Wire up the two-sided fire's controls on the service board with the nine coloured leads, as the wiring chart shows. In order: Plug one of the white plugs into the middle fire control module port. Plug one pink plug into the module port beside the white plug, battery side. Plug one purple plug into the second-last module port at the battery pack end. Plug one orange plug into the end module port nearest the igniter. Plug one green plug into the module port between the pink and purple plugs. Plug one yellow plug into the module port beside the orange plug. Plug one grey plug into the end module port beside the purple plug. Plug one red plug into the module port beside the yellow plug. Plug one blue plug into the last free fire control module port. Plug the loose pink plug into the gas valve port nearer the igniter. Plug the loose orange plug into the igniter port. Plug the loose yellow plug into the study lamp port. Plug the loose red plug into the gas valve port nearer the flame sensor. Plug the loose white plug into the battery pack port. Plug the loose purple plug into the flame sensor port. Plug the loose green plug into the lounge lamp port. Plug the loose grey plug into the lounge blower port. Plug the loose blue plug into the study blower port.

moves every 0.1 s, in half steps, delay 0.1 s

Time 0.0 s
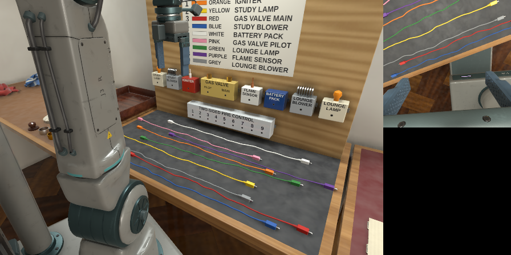C528 R483545414499600500562501421110e460492329

hold
B496500497
B485500489
B469501477
R497498496 B454501465
B443502458
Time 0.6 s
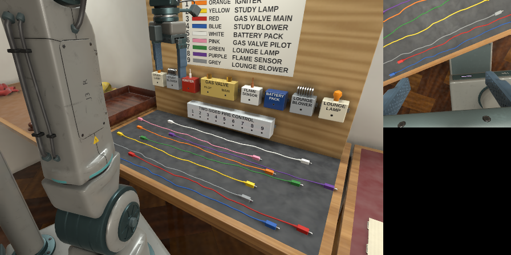C528 R481546408499600500559501419110e457492326

B437503455
B437503453
R501500498 B441502458
B450502466
B462501474
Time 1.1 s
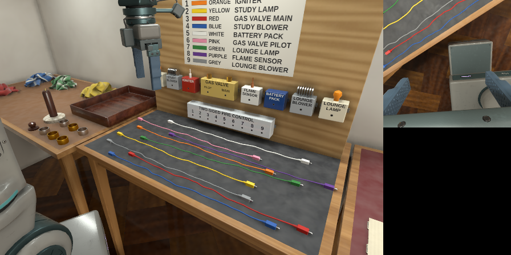C528 R469545385500600501546501411110e433492308

R502500501 B478501484
R503500504 B492500497
B500500508
B502500520
R498500499 B501500532
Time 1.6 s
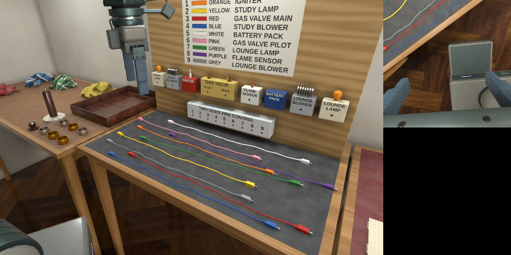C528 R465545380500600501543501410110e424492302

B500500542
R497500501 B500500551
B500500559
B500500567
B500500573
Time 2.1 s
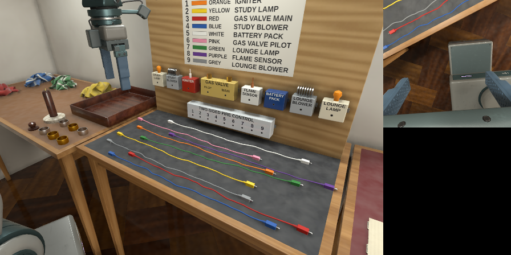C528 R449545389499600500557501418110e423492304

B500500580
R500500500 B500500584
B500500587
B500500588
R500500500 B500500588
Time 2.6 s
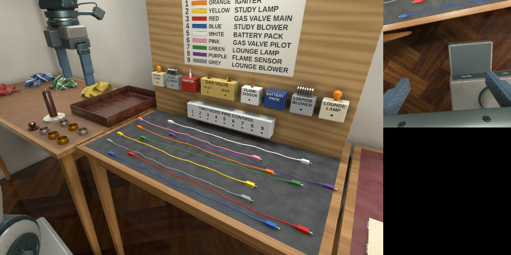C528 R421545396499600500578501438110e419492308

B500500586
B500500583
B500500578
B500500572
B500500565
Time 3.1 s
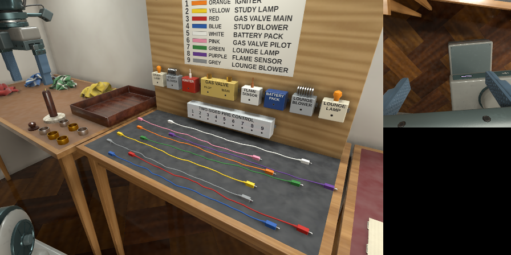C528 R391545395499600500593501462110e414492310

B500500557
B500500548
R502500501 B500500538
B500500528
B500500517
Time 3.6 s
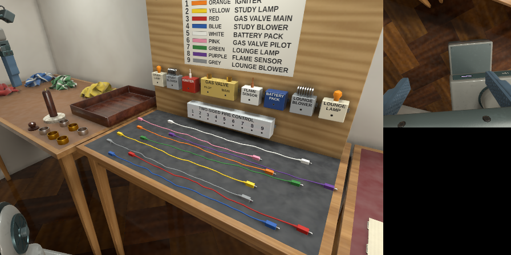C528 R373545390499600500598501479110e411492311

R502500501 B502500504
B509500489
B522500472
R503500504 B536499454
R505502504 B547497438
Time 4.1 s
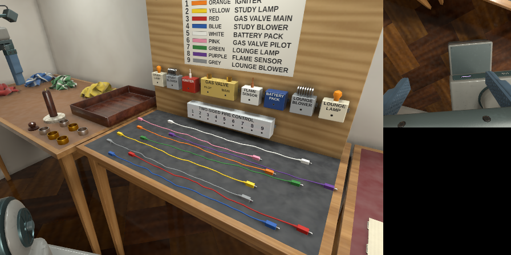C528 R376545396499600500597501477110e412492314

B555496428
R504500502 B559496425
B560496427
B557496429
B550497437
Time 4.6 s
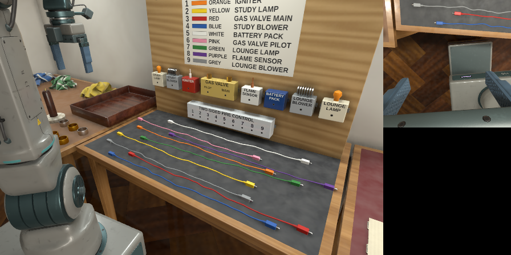C528 R412545428499600500589501454110e424492339

B540498451
R497498496 B527499467
B514499484
hold
R495498497
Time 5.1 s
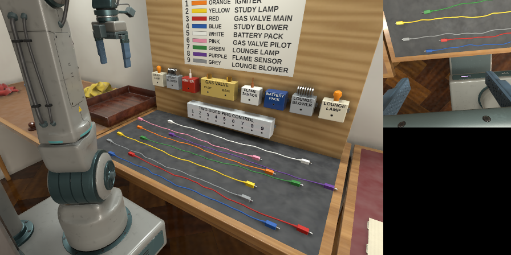C528 R434545442499600500582501442110e436492353

hold
hold
hold
hold
R543494498510500493460 B500500500
R587486494519500487460
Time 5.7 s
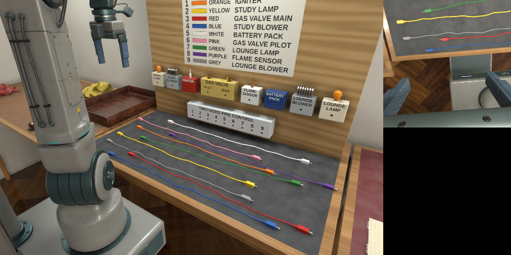C528 R433545441499600500582501443110e436492353

R618480489524500482460
R620480489525500481460
R620482494525500481466
R621480492527500480500
R621480490527500480500
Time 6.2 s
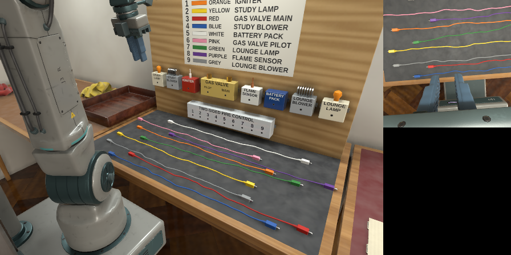C528 R459541440513597519582501443022e437492342

R619480491527500480500
R616480492525500481500
R605482493521500483500
R564488495514500489500
R525496498
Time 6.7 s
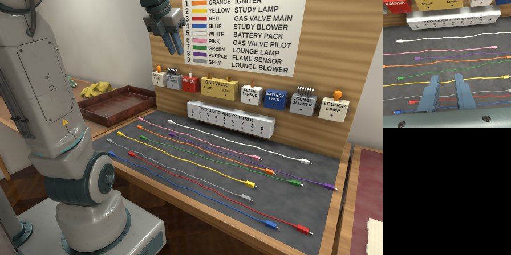C528 R488536438527587540582500443022e436493335

hold
R499500502
hold
R494514513500494500500
R486542540497480501500
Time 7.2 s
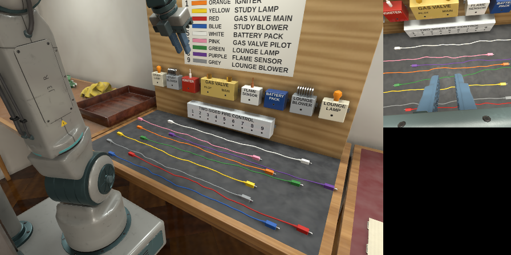C528 R491536438529586542582500443022e436493334

R479568563496468500500
R475582577494462499500
R474584579495460497500
R474586580495460497500
R474586579496460498500
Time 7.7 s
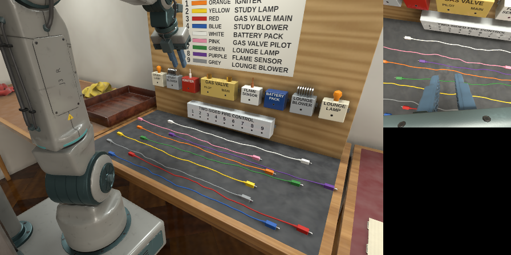C528 R486551453519587545594498466022e439492347

R474584579496458498500
R475584577496458498500
R476584579496460498500
R474586579496460498500
R474584579497458496500
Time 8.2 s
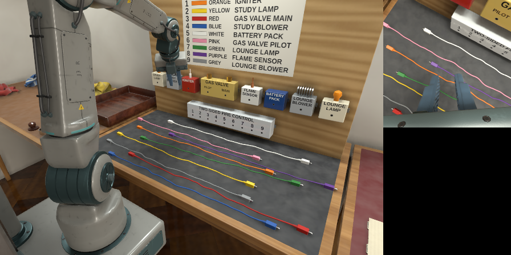C528 R480573473504589546600495501022e441494370

R477586578497458496500
R477584578497460496500e519542597
R477584578497460496500e520550595
R477584578498458495500
R480584577498458495500
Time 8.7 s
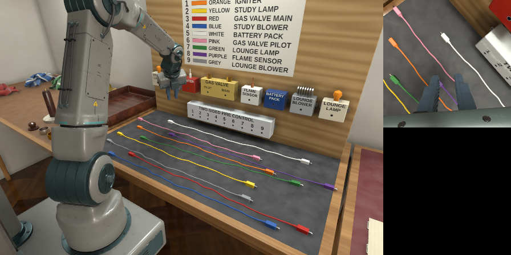C528 R473595493491590542593493536022e446504396

R480584577498460495500
R480584577500460496500
R480584577500460496500
R484576572500464496500
R487566565500468496500
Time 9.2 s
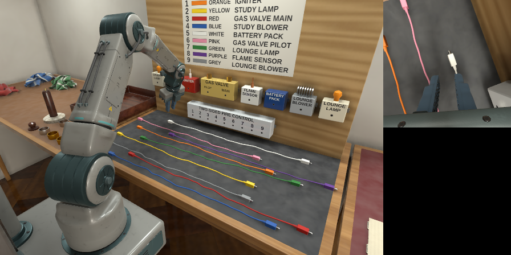C528 R468616512481592535574490566022e454522418

R492546545502476496500
R499524522
hold
hold
hold
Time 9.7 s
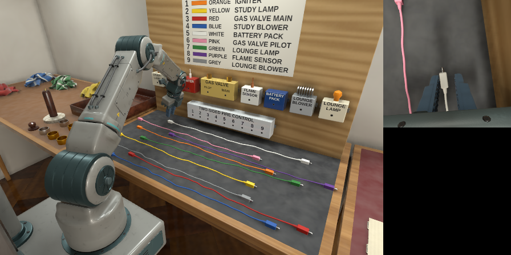C528 R466626522478592532561488578022e457534427

R501520494500492500500
R499540488500486500500
R501548489
R501534498500496500500
R502522501
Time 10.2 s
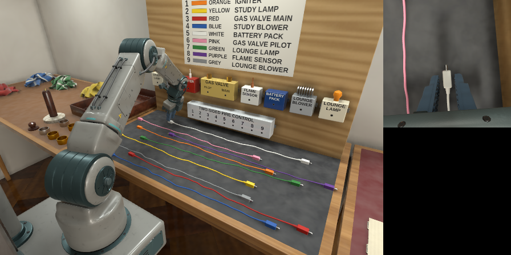C528 R466633520476592530557488582022e459537428

R502518501
hold
R500502500
hold
hold
R500502500500500500479
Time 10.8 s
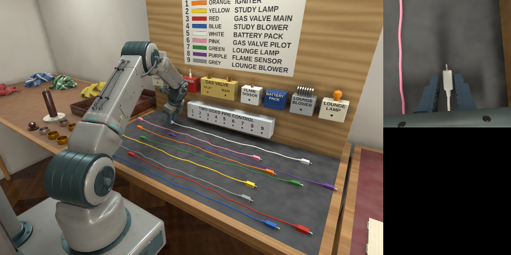C528 R466636520476592530556488582022e460539429

hold
hold
hold
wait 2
R502478490500506500500e488480492
R507456481499514502500
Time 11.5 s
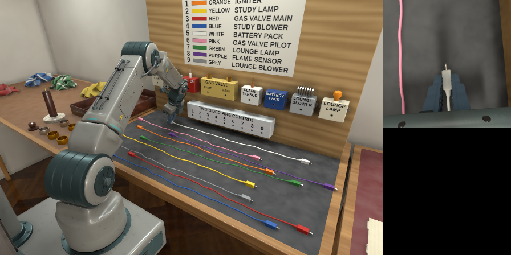C528 R466636520476592530556488582012e460539429

R512436475499524502500
R516440470497532501500
R518444466497538501500
R519448458497538501500
R524454449499538502500
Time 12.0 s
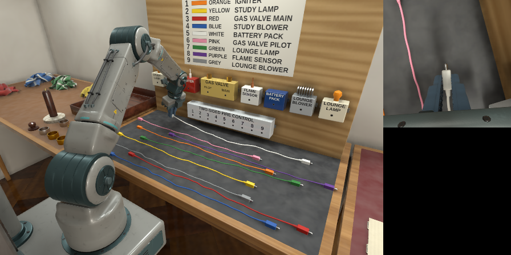C528 R469623514482592534573489568012e455527421

R525460446498538504500
R532466445498540504500
R538474447496540503500
R542482447497538501500
R547486447499538502500
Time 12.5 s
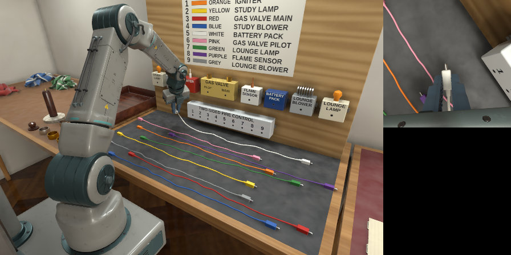C528 R477613501492592538592492539012e450514410

R552490449499538502500
R556494451498538504500e491484482
R555498453498538504500
R557500454499540502500
R560502455499540502500
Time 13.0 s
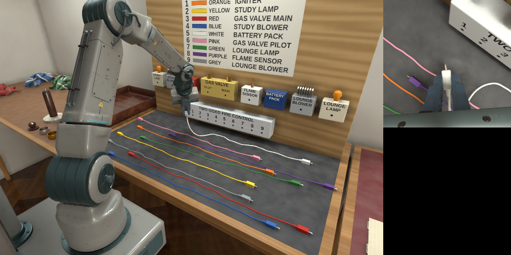C528 R490611489502593538600495507012e449509405

R561506460501538503500
R563512465501538503500
R565516469501538503500
R566522478499538502500
R567526485501540503500
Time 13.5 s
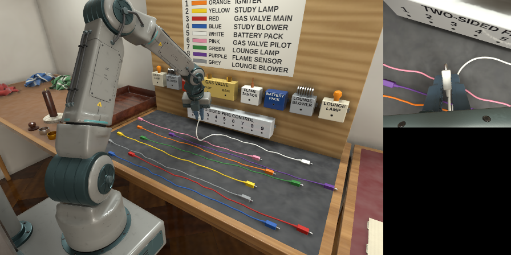C528 R506613479512593536596498473012e450510404

R564532495501540503500
R562534505502536501500
R556536513500526500500
R545534517500516500500
R526522510
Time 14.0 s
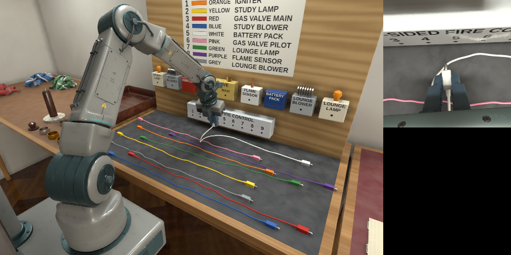C528 R521621479521593531583499445012e454518413

R509508504
hold
hold
hold
R510498507
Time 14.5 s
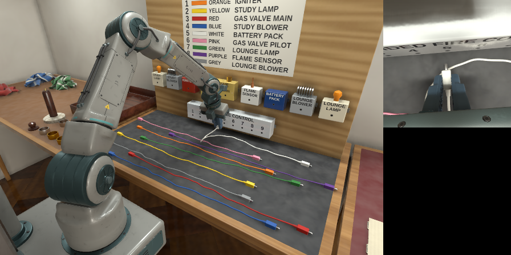C528 R525624480522593530582500442012e456521416

R521498516
R522500519e508520515
R517500517e505516513
R512500517e506514511
R513500519e508514511
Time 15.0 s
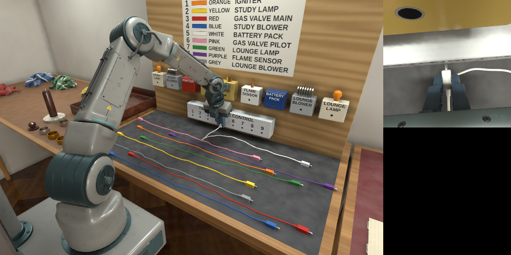C528 R528624484521593530582500443012e458524418

R513498519e507514510
R515500520503500499500e507514510
hold
R511500514
hold
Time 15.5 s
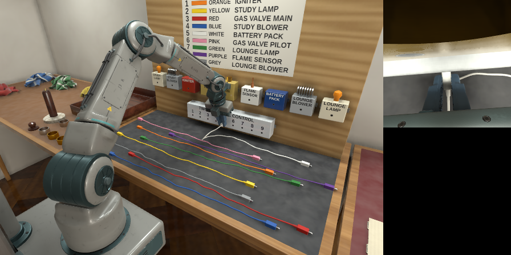C528 R530624485520593529582500442012e459527420

hold
R514500518
R515500520
R517500521
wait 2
R507500510
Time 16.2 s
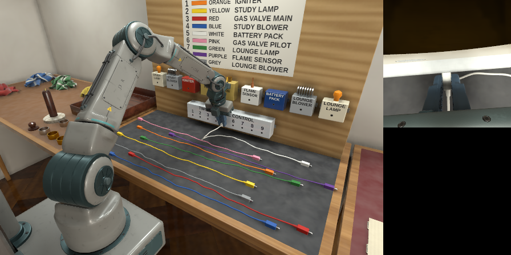C528 R530624485520594528582500442012e459527421

R500500500
R497500496
hold
R499498497
hold
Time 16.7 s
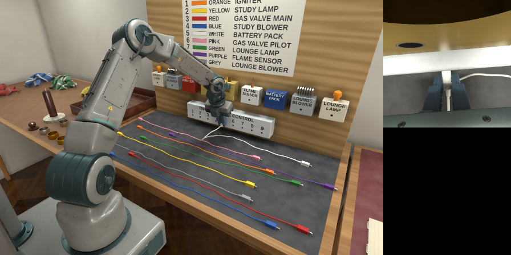C528 R530624485522593531582500443012e459525419

hold
R499498497500500500510
hold
hold
hold
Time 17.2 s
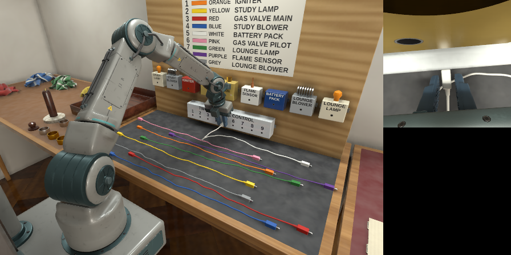C528 R530624485522593531582500443022e458525419

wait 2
R494478489500504500500
R489456475500510500500
R486446463500520500500
R489456457500532500500
R493468453500538500500
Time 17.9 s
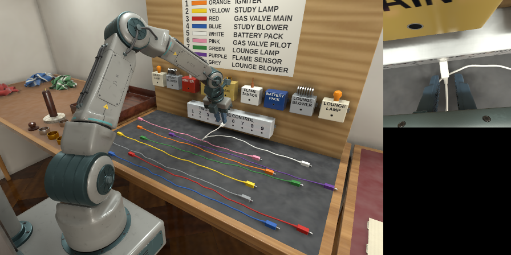C528 R528617481524593529578500437022e454520416

R494474446500540500500
R500482443500540500500
R503490442498540499500
R514496442498540499500
R522498444500540500500
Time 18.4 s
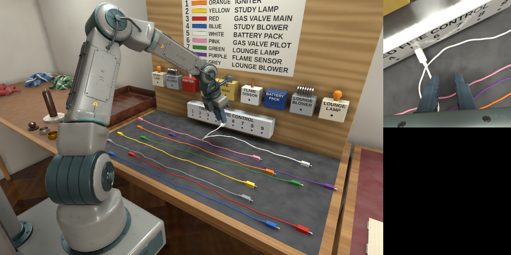C528 R527611467532593520552500415022e444516413

R532500446500538500500
R538502452500538500500e495522524
R541506455498540499500e501530531
R544506459498540499500e507532532
R547506460500540500500e515534529
